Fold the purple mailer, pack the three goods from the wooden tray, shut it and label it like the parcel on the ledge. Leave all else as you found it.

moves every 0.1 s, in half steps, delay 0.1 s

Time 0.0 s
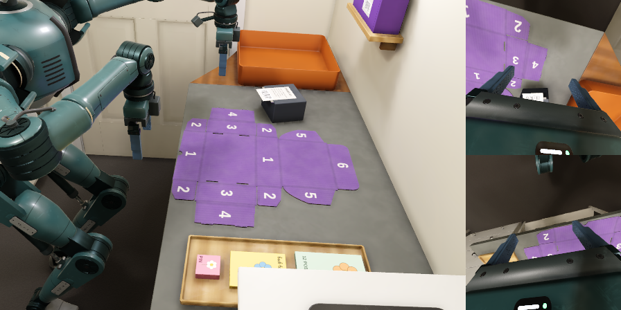C537 R454651453500600500500500600110e424605385 L501645550500600501501499600110e443600597

hold
R500496500 L500496500
R500484500e500484500 L500484500e500484500
R500470500e500468500 L500468500e500468500
R500458500e500458500 L500456500e500458500
R500448500e500454500 L500450500e500454498
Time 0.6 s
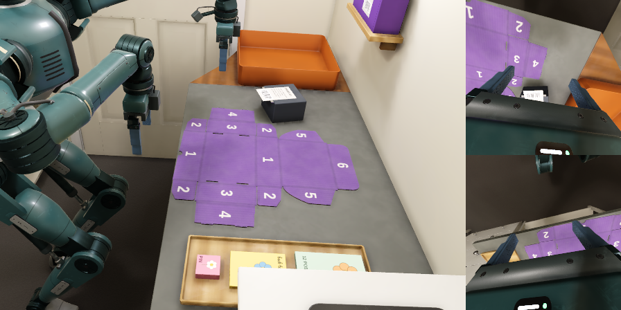C537 R454646453500600500500500600110e424602385 L501640550500600501501499600110e443597597

R500452500e500458500 L500454500e500456498
R500460500e500462500 L500460500e500462500
R500462500e500462500 L500462500e500462500
R500462500e500462500 L500462500e500462500
R500464500e500462500 L500464500e500464500
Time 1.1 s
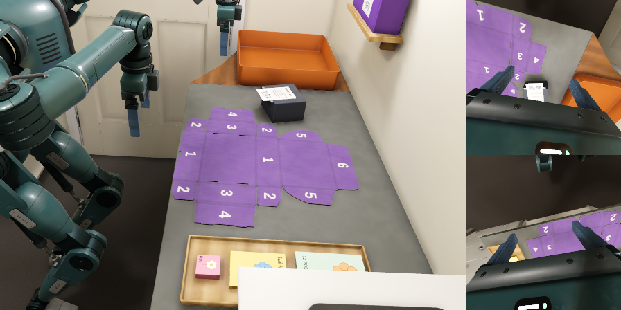C537 R454634453500600500500500600110e424590385 L501628550500600501501499600110e443585596

R500464500e500462500 L500464500e500464500
R500464500e500464500 L500464500e500464500
R500464500e500466500 L500464500e500464500
R500470500e500466500 L500470500e500466500
R500480500e500470500 L500480500e500472502
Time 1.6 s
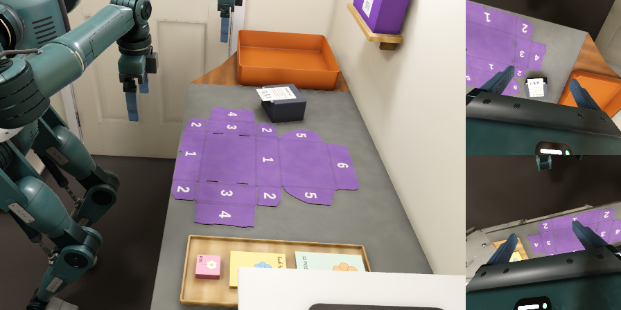C537 R454624453500600500500500600110e424580385 L501618550500600501501499600110e443575596

hold
hold
hold
hold
hold
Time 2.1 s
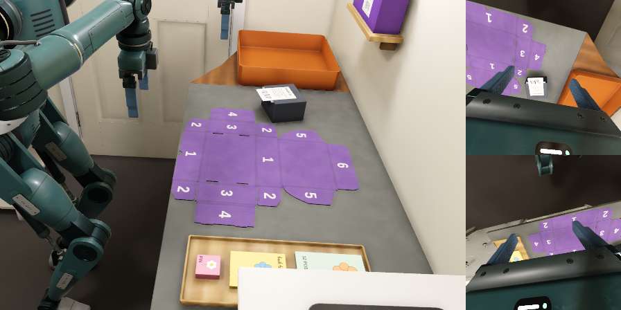C537 R454623453500600500500500600110e424577385 L501617550500600501501499600110e443572597

B502499501
B509493503
B519485507
R504502498 B529477511
B536473514
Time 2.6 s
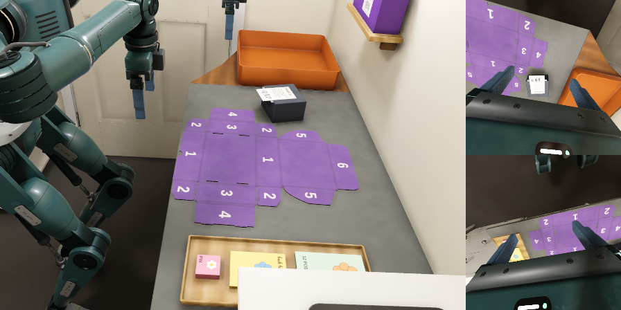C537 R460622450500600500499500600110e429577382 L506616548501600501499499600110e446572595

B538472514
L500500500 B535474513
B527479510
B516487506
hold
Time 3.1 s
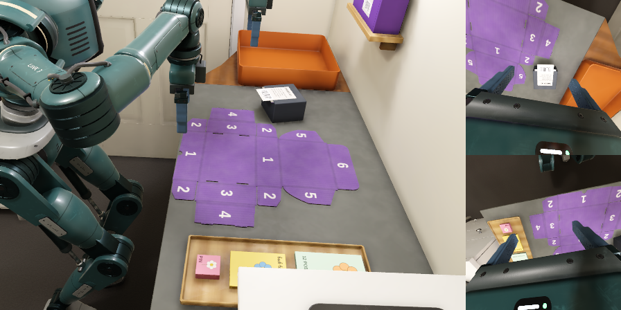C537 R481623440499600500494500600110e453577372 L522617540500600501495499600110e460572584

hold
B500500500
R500500502
R498504506504500502500
R489506516508502506500
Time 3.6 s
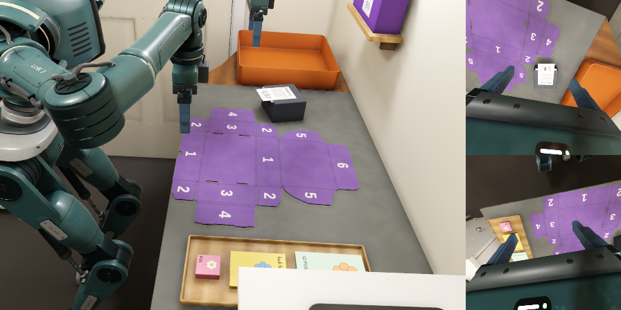C537 R482623441499600501494499600110e455577371 L522617540500600501495499600110e462572583

R481508529512504510500e502500502
R475512539516506513500e504496506
R468512547521508517500e504502504
R460512557525510521500e506506506
R452510566529514527500e506504508
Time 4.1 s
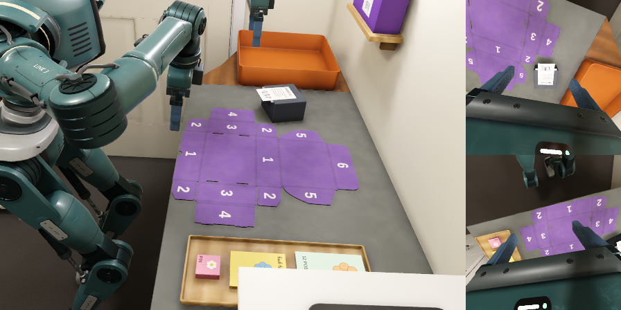C537 R475625451488598516501484599110e456577371 L522616540500600501495499600110e462572583

R449504572531518531500e506504508
R447496578531522537500e508502508
R445488582532528543500e508504506
R449478586532536549500e508506508
R455468590532542555500e508508506
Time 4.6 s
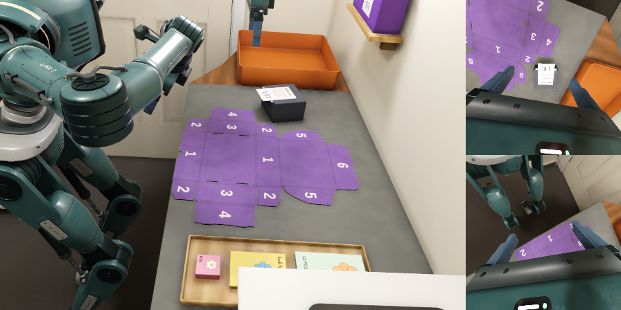C537 R460624471464580547531463587110e458578373 L522616540500600501495499600110e462572583

R467460589528548561500e510510508
R481456585524554565500e510510512
R499458580521558571500e510506512
R519464573515562576500e510508510
R538476565509566578500e510510510
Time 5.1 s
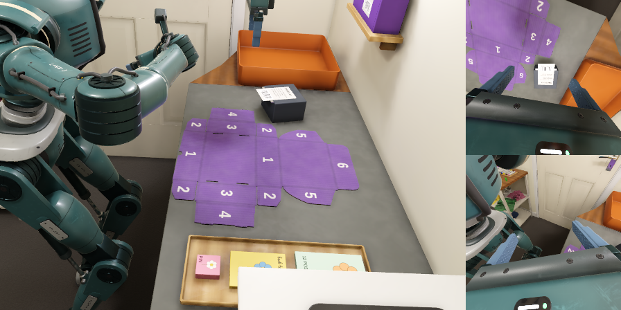C537 R455614494460541582585484550110e461580376 L522616540500600501495499600110e462572583

R554494552503570580500e510512512
R567512540499572582500e510510510
R583524531495576590500
R599534524492580600500
R601546512490580602500
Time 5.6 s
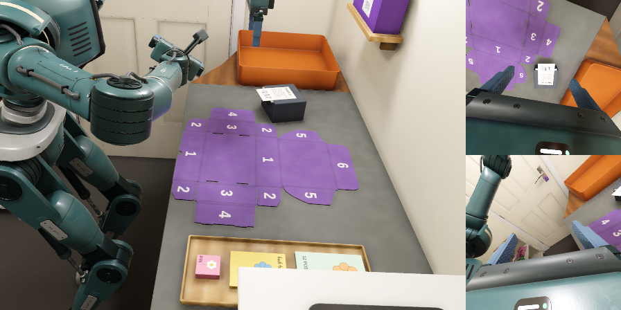C537 R473616506499525597581557486110e465582380 L522616540500600501495499600110e462572583

R590564497490580600500
R573580483487580597500
R557590470485580591500
R535596459481578585500
R514598449479574579500
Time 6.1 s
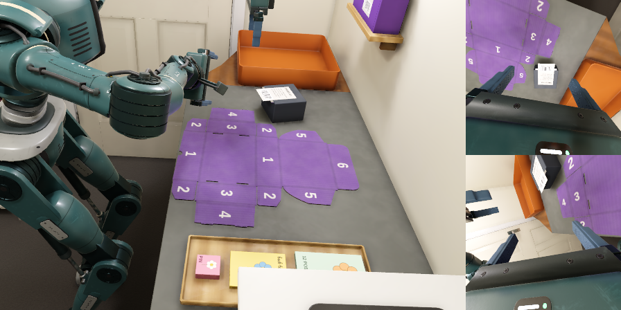C537 R493636502535554577480584450110e470584387 L522616540500600501495499600110e462572583

R498592444477570571500
R482582443474564563500
R472572443474560555500
R464560443474554549500
R460548445474548543500e509500520
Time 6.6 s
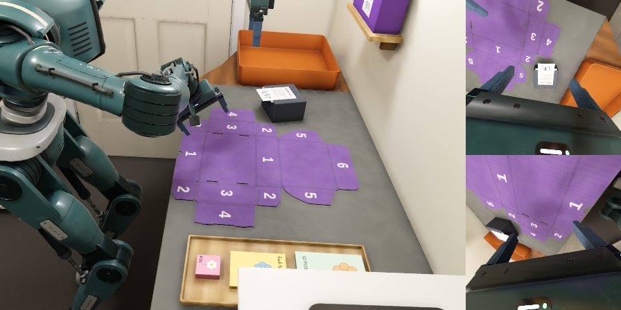C537 R490659486528588538413541471110e473587393 L522616540500600501495499600110e462572583

R458538451473542535500e509496522 Le500500500
R462528459475534527500
R467520465479528523500
R473512473485520519500
R479510481488514512500
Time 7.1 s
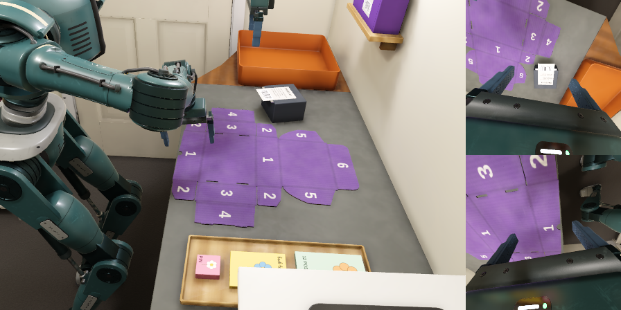C537 R479667474511599510401511499110e475588398 L522616540500600501495499600110e462572583

R488506488492508506500
R494502494496504504500
hold
hold
L493538474500502498490
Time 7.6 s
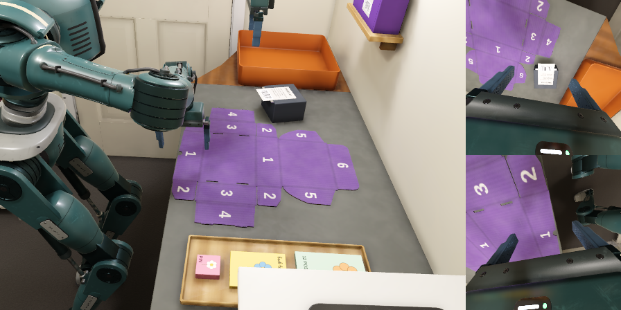C537 R477668472506600505400506504110e475588398 L522616540500600501495499600110e462572583

L486574448500502496500
L484590437500504494500
L484588437500504494500
L482588437500504494500e515532479
L484586439500504494500
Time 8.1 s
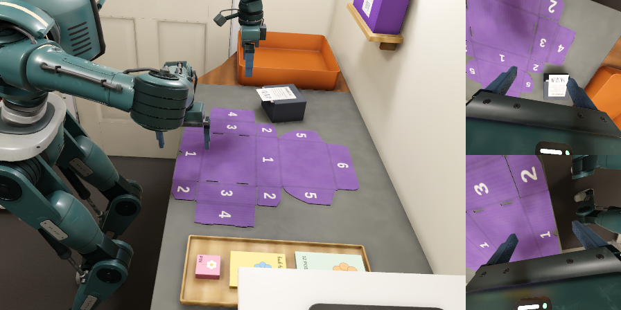C537 R477668472506600505400506504110e475588398 L518636526505600501498499600100e464580581

L484586439500504494500
L484586439498504492500
L488590444498504492500
L494594452500502494500
L503600466500502494500e511546464
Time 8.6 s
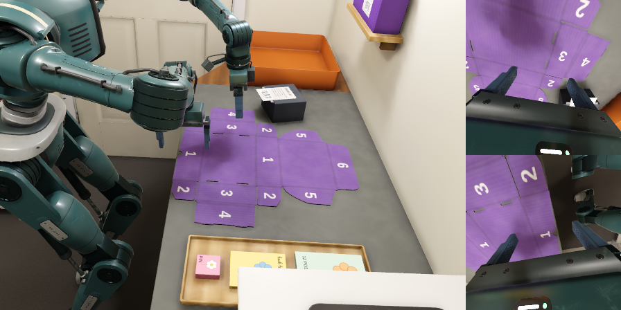C537 R477668472506600505400506504110e475588398 L514661510511599500501500600100e468591574

L511594480500504494500e507542468
L510558492
L504520500
L502500502
hold
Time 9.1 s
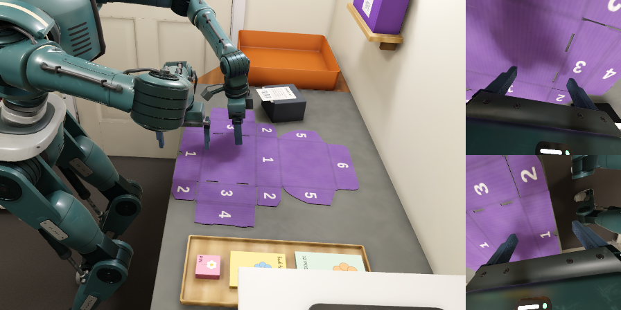C537 R477668472506600505400506504110e475588398 L516677506514599500504500600100e470600567

hold
hold
R488510500500500490460 L500522500
R478522501499502482460 L502544498
R474526503499502480460 L500546498498500500500
R474526503499502478460 L498536500
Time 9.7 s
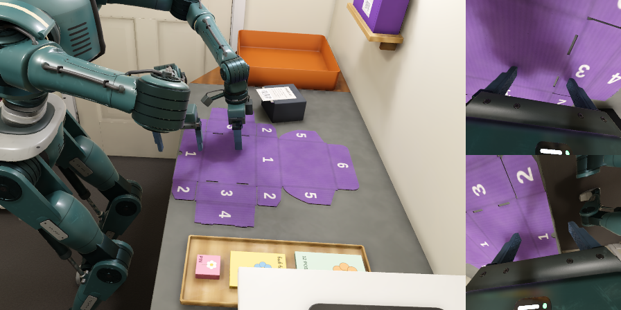C537 R474671472515599505401514505091e476590400 L516683506514599500503500600100e470602566

R472526501497500478500 L480520501
R474526501497500478500 L460518501
R474526501499502480500 L446518502
R476524501499502482500 L444518504e491504522
R486514501500502488500 L460518503498500504500e495502514
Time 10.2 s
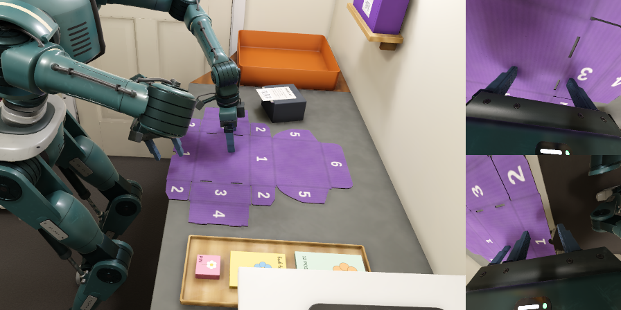C537 R467678472535594504406534505056e478598407 L510684506516599500504500600100e469604568

R496504502
hold
hold
hold
R506500496500496500500 L494522500
R514504493500494500500 L500528500
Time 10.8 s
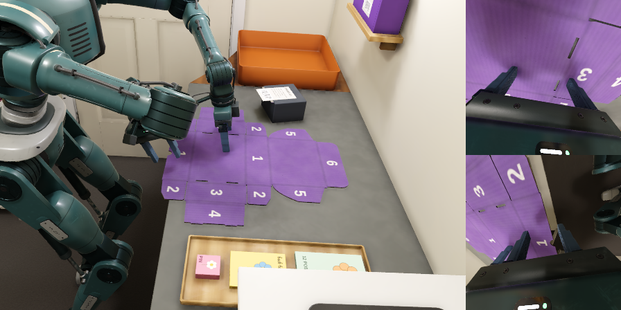C537 R466679473538592503408538506056e478601409 L507684506516599500504500600100e468603570

R516526495
R518544499 L500528500
R522530499
R526504499e502486498
R522482501500500502500
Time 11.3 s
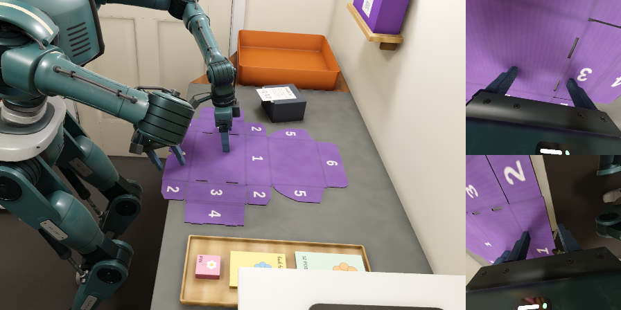C537 R469685472538592504408538503056e477603407 L507684506514599500504500600100e468603569

R516470501500500504500
R518460501500500508500
R526454501500500512500
R538452503503500514500 L500528500
R548454502503500514491
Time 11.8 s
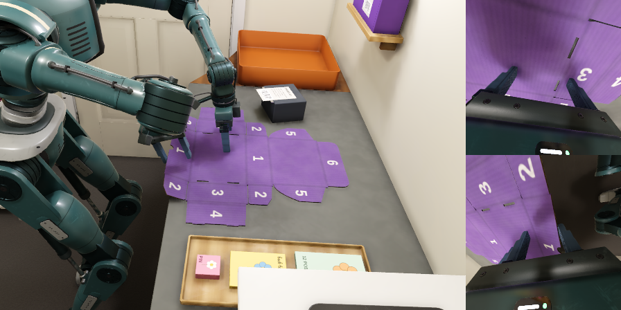C537 R473677471532595504405532503057e477594404 L507684506515599500503500600100e468603569

R556460502502500512500
R558472502502500508484
R556486500500500504500
R552498500500500500490
R550510498500502498500
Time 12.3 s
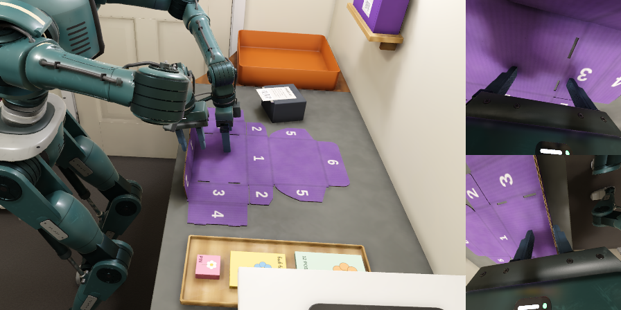C537 R485668472521598505402521502039e476586400 L508684506515599500503500600100e469603569

R548522498500502496493e504504510
R544538498
R538548499
R526548497
R516544497500500502500
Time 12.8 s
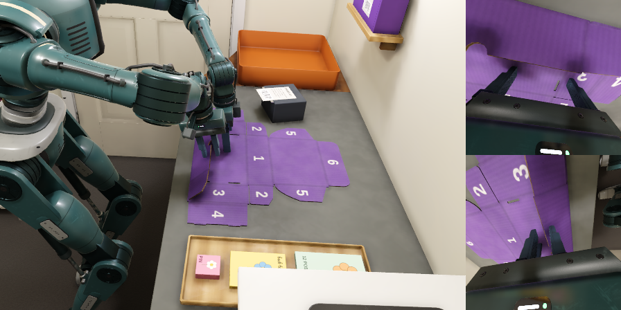C537 R496674472523597505403523503024e477589402 L508684506515599500503500600100e469603569

R514544497
R510542498
hold
hold
hold
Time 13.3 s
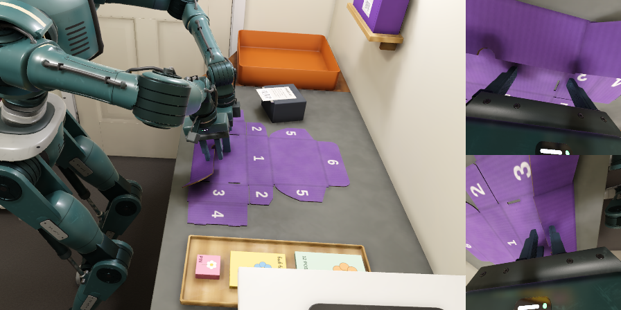C537 R497676472522597505402522503024e477590403 L508684506515599500503500600100e468603569

R504530498500500502500
R498512498
R490490498500500504500
R478474499500500508500
R468466499500498508500
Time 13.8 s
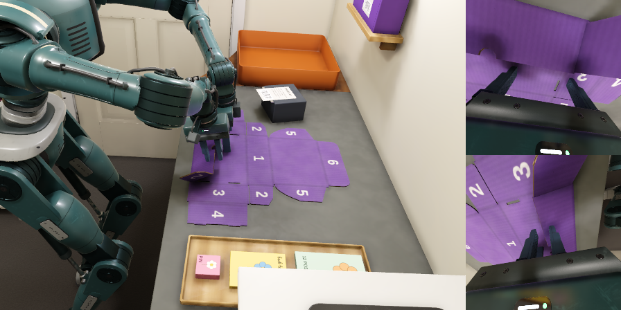C537 R497676472520598504402520503024e477590402 L508684506515599500503500600100e469603569

R460468499500498508500
R454472502502500506500e496478490
R454484502500500506500
R462490501
R474474501500500504500
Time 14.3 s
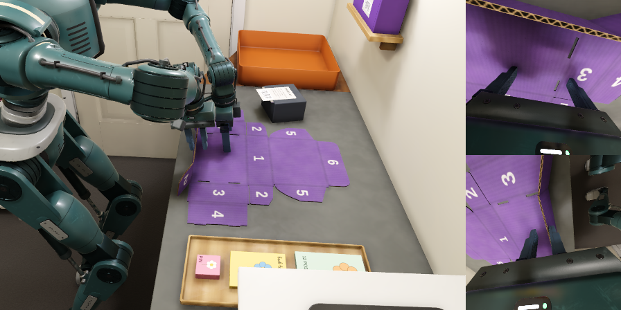C537 R485668472514599505401514502024e476585400 L508684506515599500503500600100e469603569

R478458497502502502476
R457478474504516498500
R438510448504530494500
R448548434506536494500
R474574433508536494500
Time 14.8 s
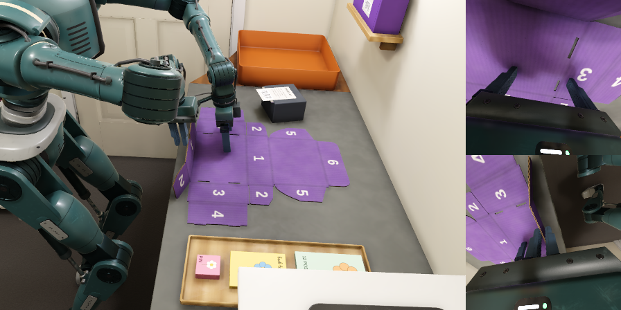C537 R474663466517598505402516514005e473583393 L508684506515599500503500600100e469603569

R488586434510536494500e462556445
R494584440508534494500
R499552464504520496500
R501520486
hold
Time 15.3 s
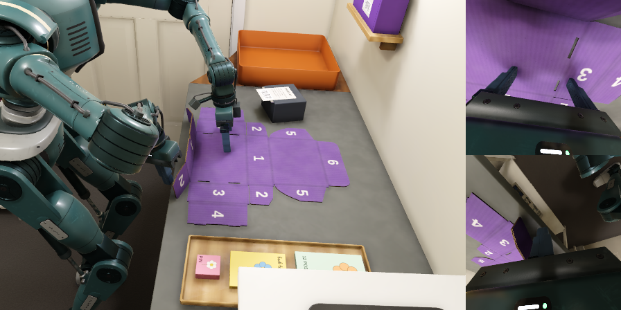C537 R469681451525597507412520543000e464596380 L508684506515599500503500600100e468603569

R502500500500500500500
hold
hold
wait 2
R506504502
hold
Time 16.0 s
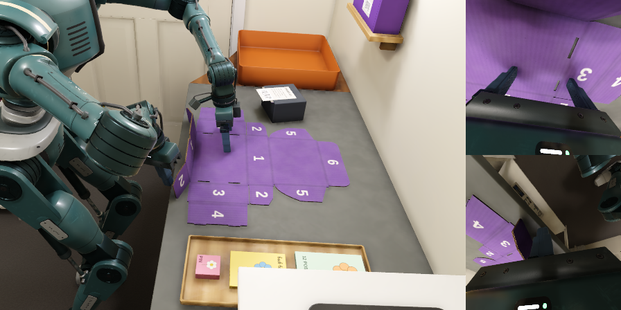C537 R469681451525597507412520543000e464597380 L508684506515599500503500600100e468603569

hold
R504502500
hold
hold
R527500479504516502500
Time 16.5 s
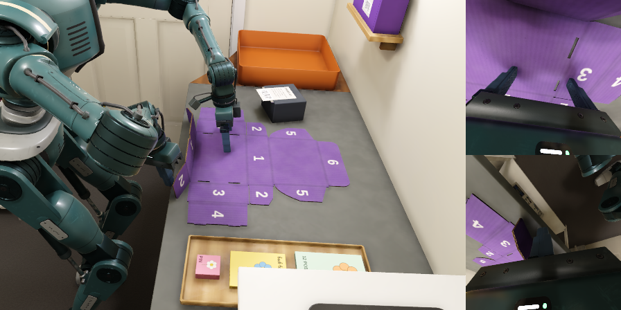C537 R469682451525597507412520543000e464597380 L508684506515599500503500600100e468603569

R553498458510532504500
R563494464514534507500
R561490480516532509500
R562490498518532511500
R561490516520530513500
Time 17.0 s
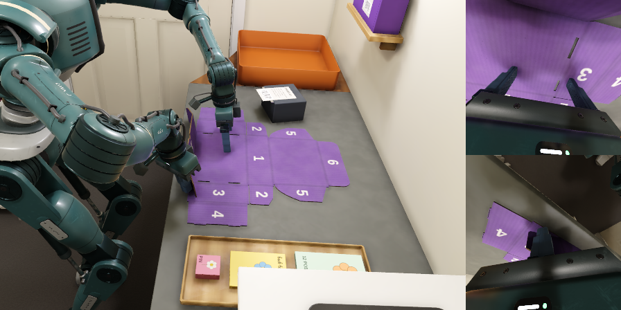C537 R482680444522597511426509567000e458594372 L508684506515599500503500600100e468603569

R553492536516530513500e525498525
R546496550513532516500e540502545
R530500559509534516500e540506547
R514502560507536514500
R494506558504536512500
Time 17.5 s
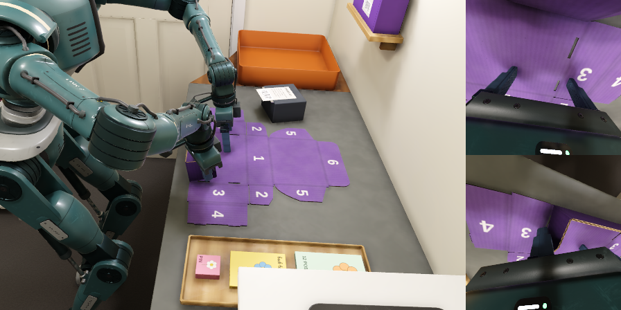C537 R493679456513598517450491586000e464594380 L508684506515599500503500600100e469603569

R480508557504536512500
R468510547506536510500
R465510533506536508500
R473508519504536508500
R488506506504534508500
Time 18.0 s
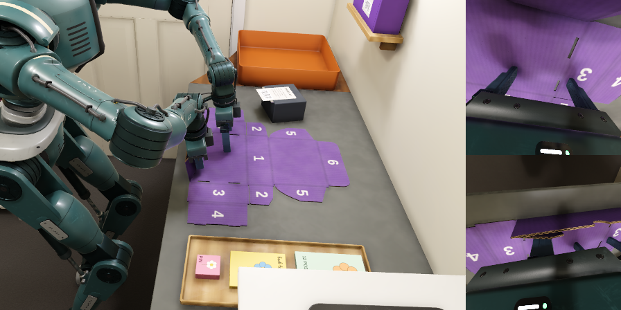C537 R487680468511598517484484597000e469600389 L508684506515599500503500600100e469603569

R516500489504522506500e496496492
R537496475502510502500
R545494458500502498500
R534494447500500496500
R516496431500500494500
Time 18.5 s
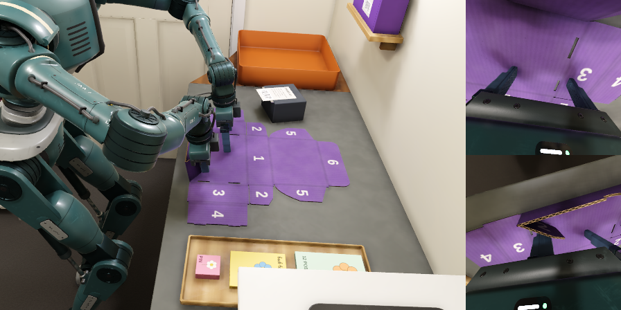C537 R492679462512598518498483598000e468599386 L508684506515599500503500600100e469603569

R505498426498500494540
R538498437494500500540e481482473
R582498455492500508540e514482513
R605502472491500514540
R609506482489500514536
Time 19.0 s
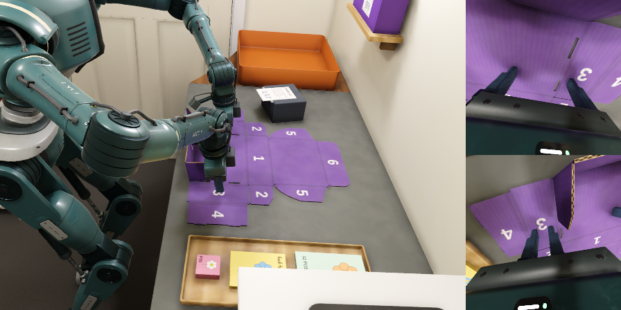C537 R504678446511598514498486599024e462595378 L508684506515599500503500600100e468603569

R610518488489502514500
R600528490490502512500
R562522496494500506500
hold
hold
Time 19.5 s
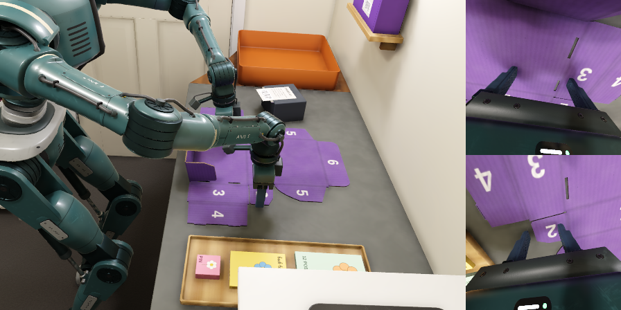C537 R527682443500600506500494600056e473600395 L508684506515599500503500600100e469603569

hold
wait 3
R502504500
hold
R502504500500500502500
hold
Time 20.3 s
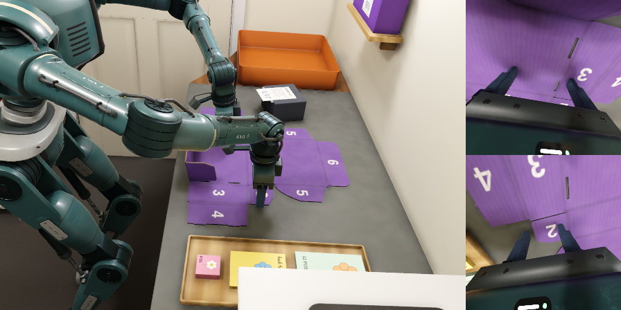C537 R526682443501600506500494600056e473600395 L508684506515599500503500600100e469603569

hold
R502514502
R502522506
R502518512
R503508518
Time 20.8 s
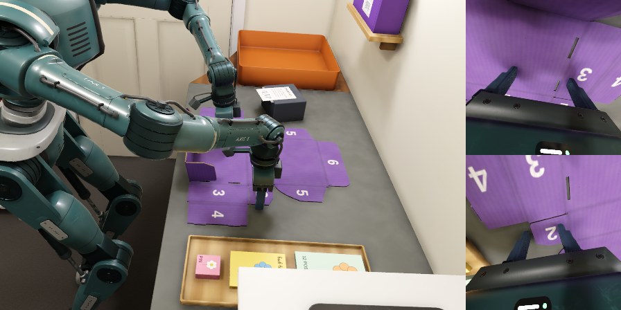C537 R526684444500600506500494600056e473601396 L508684506515599500503500600100e469603569

R501506522e507498514
R501504522e504496510
R501500514e502496502
R501492514
R501484514
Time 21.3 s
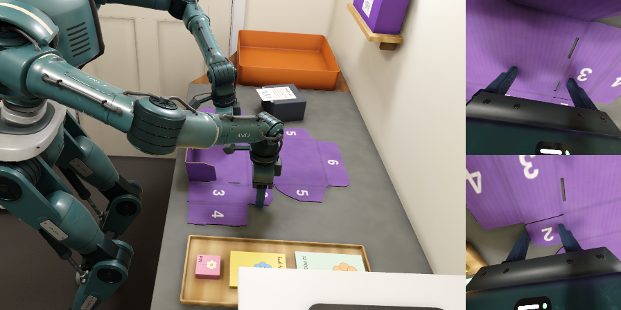C537 R527684446501600505500495600058e474600398 L508684506515599500503500600100e468603569

R501478516
R501472520
R501466526506500500500
R501462532510500500500
R501462538514500501500
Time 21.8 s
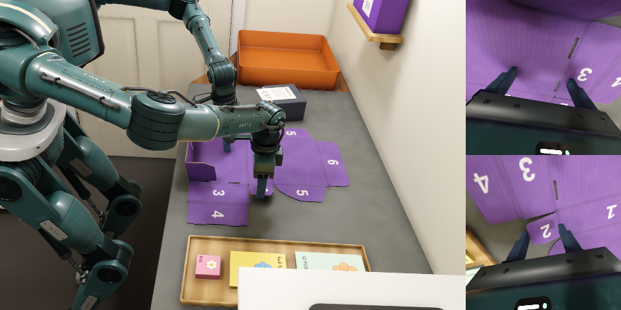C537 R527676448501600505500495600058e474597397 L508684506515599500503500600100e468603569

R500466546514498501500
R500472550514498501484
R500482550516500501500
R502494544516500499474
R502506542514500499500e502506508
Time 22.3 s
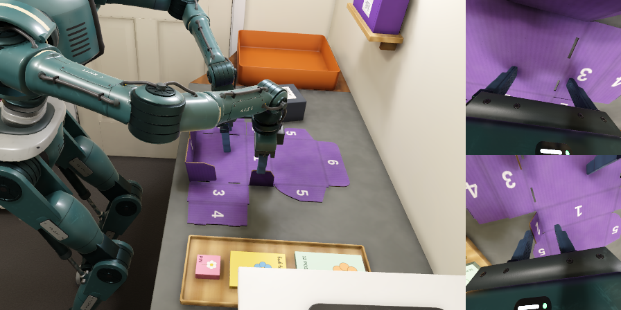C537 R527666458501599516500484599040e475594398 L508684506515599500503500600100e469603569

R502514542512500502479e502508512
R501526540510500502500e505514518
R501534540508500502481
R501546532502500500500
R501554526496500500500
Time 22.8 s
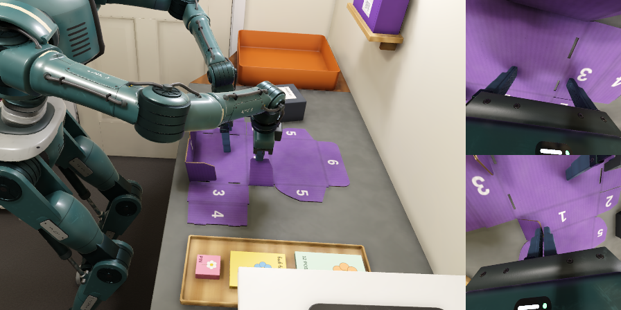C537 R526671468500597524500476597000e476597402 L508684506515599500503500600100e469603569

R503558518492500500500
R502558512488500500500
R502538506
R502514500
R504486494
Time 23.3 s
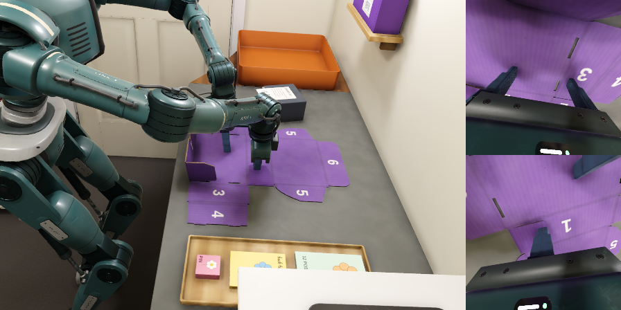C537 R526682472501598518500482598000e478603411 L508684506515599500503500600100e469603569

R508464488
R511446474496500500500
R513446460492500500500e501458478
R516454449488500500500
R514464445484500501540
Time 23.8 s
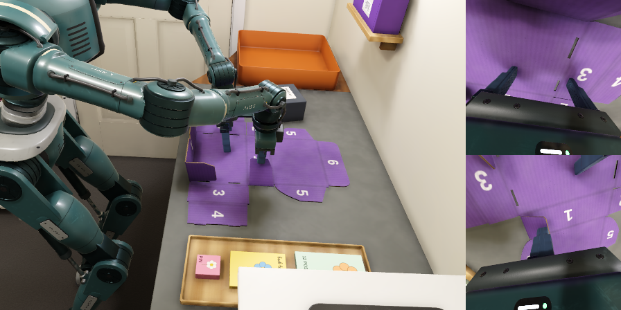C537 R528670465501599513500487599000e478597406 L508684506515599500503500600100e469603569

R494466444488500500540
R472470441496500500540
R455490432498500502540
R449512426498500502534
R445530428e457496426
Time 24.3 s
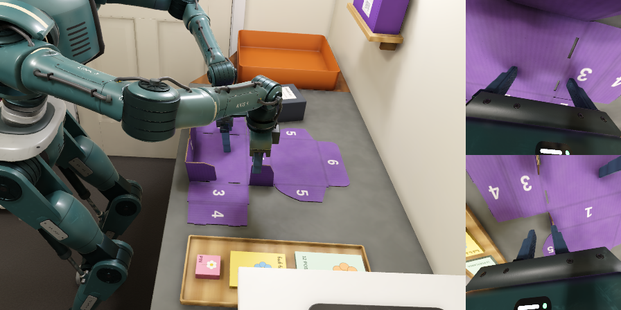C537 R522664448501600506500494600035e473590393 L508684506515599500503500600100e469603569

R444540434
R444546438
R446552440
R450562446
R460564453498500500500
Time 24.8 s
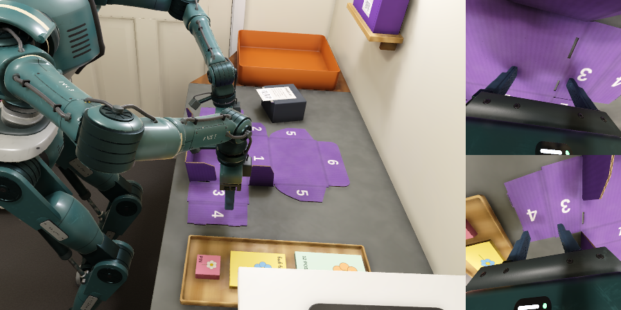C537 R506675430501600507500493600056e461592376 L508684506515599500503500600100e469604569

R479542471
R494516490
hold
hold
R504512500
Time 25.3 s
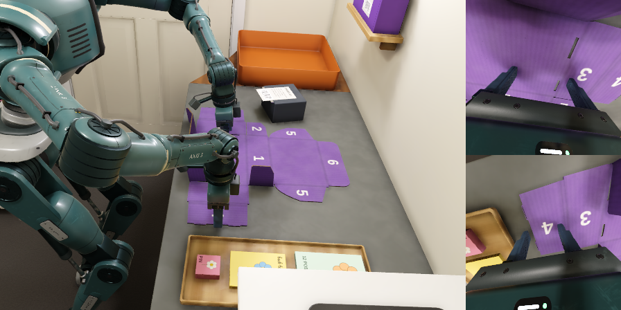C537 R501682425501600506500494600056e456595371 L508684506515599500503500600100e469604569

R504522502
R502518510
R503508516
R503508522
R503506524
